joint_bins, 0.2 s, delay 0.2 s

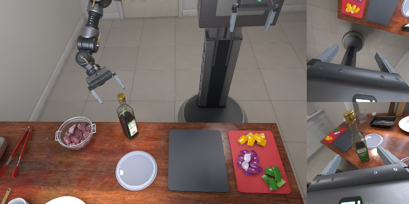R joints 28 91 -72 84 12 46 74, 451 -578 219, 65 63 -43, 67 -74 -7, 110. L joints 149 -3 -113 104 -45 50 -154, 386 -29 494, 0 0 -100, 0 -100 0, 110. Torso joints 793. Camera 1135 -288 963, -65 -10 -76, -6 100 -8

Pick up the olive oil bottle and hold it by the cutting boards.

121 105 135 99 142 143 130 255 128 129 128 129 128 128 128 255 128
